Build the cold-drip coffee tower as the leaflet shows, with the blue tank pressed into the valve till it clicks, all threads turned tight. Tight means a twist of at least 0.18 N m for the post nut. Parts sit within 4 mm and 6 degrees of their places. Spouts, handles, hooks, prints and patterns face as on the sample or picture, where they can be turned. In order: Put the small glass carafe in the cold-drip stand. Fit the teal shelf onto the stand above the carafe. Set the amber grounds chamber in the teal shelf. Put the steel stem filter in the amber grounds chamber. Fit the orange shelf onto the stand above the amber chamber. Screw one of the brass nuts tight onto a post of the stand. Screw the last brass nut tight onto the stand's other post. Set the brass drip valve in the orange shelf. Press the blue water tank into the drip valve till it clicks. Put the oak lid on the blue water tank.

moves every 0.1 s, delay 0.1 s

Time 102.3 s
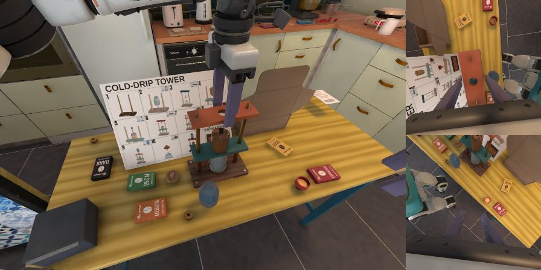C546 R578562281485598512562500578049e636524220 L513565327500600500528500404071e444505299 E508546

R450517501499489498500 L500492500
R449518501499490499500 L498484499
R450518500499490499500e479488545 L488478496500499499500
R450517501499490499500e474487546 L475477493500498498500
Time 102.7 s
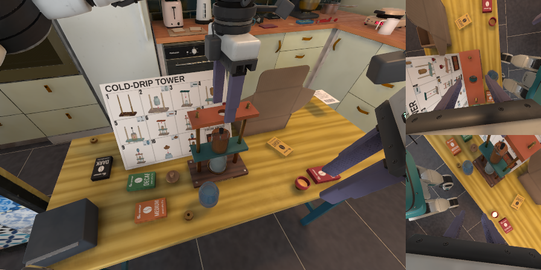C546 R556570281487599508549500587049e631520239 L513560327500600500528500404071e444503299 E508546

R449516501499489499500 L462485490500498497500
R450517501499489499500 L453496488501497497500e445497491
R450518501499490498500 L450502487501497497500e442500487
R450517501500490498500 L450502485500497497500
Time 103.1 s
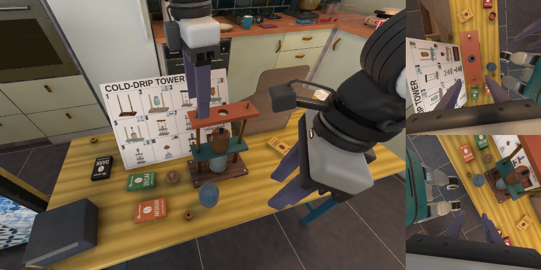C546 R534578281489599504534500594049e617515260 L495555322505600502532501405071e426500296 E508546

R450517502500489499500 L450501485500497497500
R451519502500489499500 L450502486500497497500
R452522502500489498500 L450502486500497498500
R454525503500489498500e447508524 L449501486501497498500
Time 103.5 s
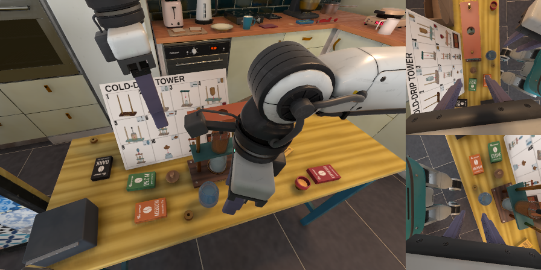C546 R512586282492600501518500598049e595516277 L473556316510599504536500407071e401504287 E508546

R458529504500488498500e451509518 L450501486501497497500
R463534505500488498500e455515514 L450501486500497497500
R471538506501489497500e462522511 L450502487500497498500
R480539507501490497500e470522507 L450502487501497498500
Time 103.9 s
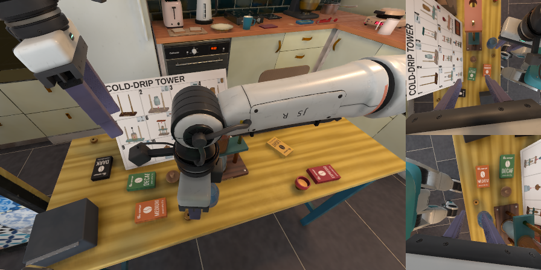C546 R495600284497600500500500600049e573521286 L451557310515599506540500409071e381512273 E508546

R489532506501492498500e482515503 L453501487501497498500
R496522504501495499500 L457501488501497498500
R499510503 L467501491500498498500
R500503501500499501500 L479500494500498499500
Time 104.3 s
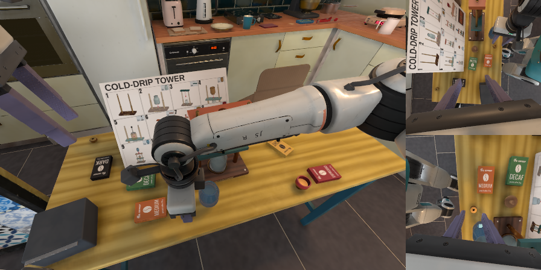C546 R490611286501600500490500600049e563527288 L431556305519598509544500410071e369522256 E508546

L490500497
R501500500500500500500
hold
hold
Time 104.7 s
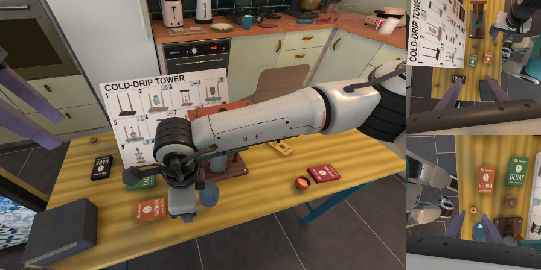C546 R490612286500600500490500599049e563528288 L427556303519598509546500411071e367526251 E508546

R499505500
R499512500
R499520499
R499524499
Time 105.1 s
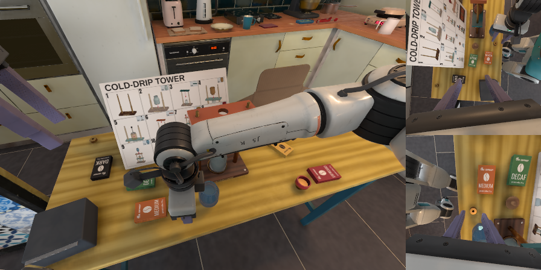C546 R490615286500600500490500599049e563529288 L427556303519598509546500411071e367525251 E508546

R499522500
R500517501
R500514500
R500511500
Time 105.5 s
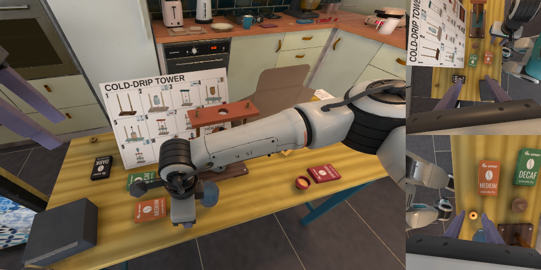C546 R490624286500600500490500599049e561534289 L427556303519598509546500411071e367525251 E508546

R500506500
hold
hold
R500500500500500500471
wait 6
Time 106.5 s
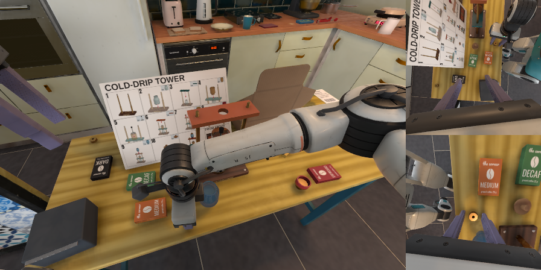C546 R490627286500600500490500599049e561536289 L427556303519598509546500411071e367525251 E508546

hold
hold
hold
R500499500
R500494500500500500494
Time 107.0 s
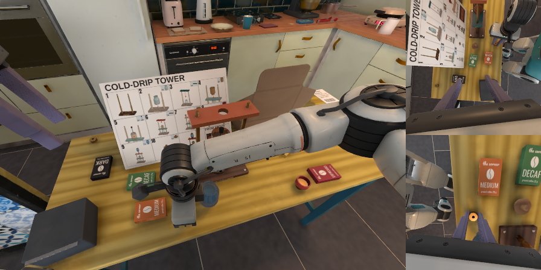C546 R490627286500600500490500599025e561536289 L427556303519598509546500411071e367525251 E508546

R500486500
R500476500
R500468500
R500461500
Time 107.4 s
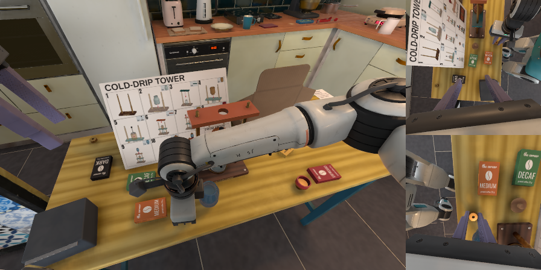C546 R490621286500600501490499599025e562533289 L427556303519598509546500411071e367525251 E508546

R501456500499499500500
R503453502499496500500
R507454505500491500500
R514458510500482500500
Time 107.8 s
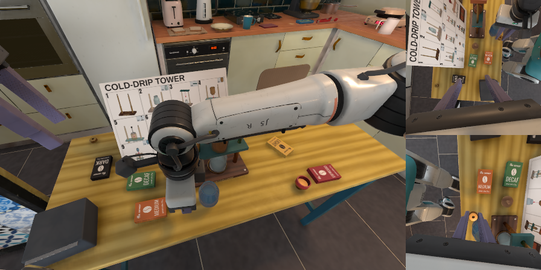C546 R490602286500600500487500599025e565523288 L427556303519598509546500411071e367525251 E508546

R520462514500474499500
R522464517500471499500
R522466517500470500500
R522467517499469500500
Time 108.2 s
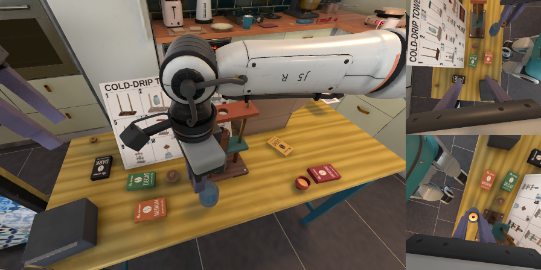C546 R498584292500600500454500589025e573516285 L427556303519598509546500411071e367525251 E508546

R523467518500469499500
R522469519500469499500
R522471520500469499500
R521473522500469499500e509490495
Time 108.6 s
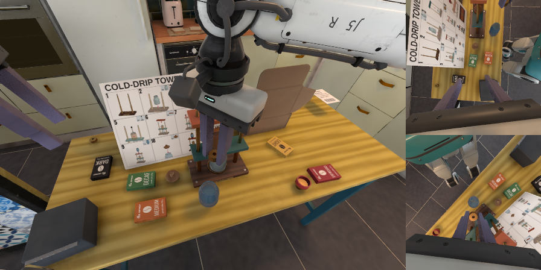C546 R508570300500600500419500559025e580513283 L427556303519598509546500411071e367525251 E508546

R520475524500469500500e507482493
R520478527500469500500e505484493
R520480529501469500500e502485494
R519483532501469500500e498488496
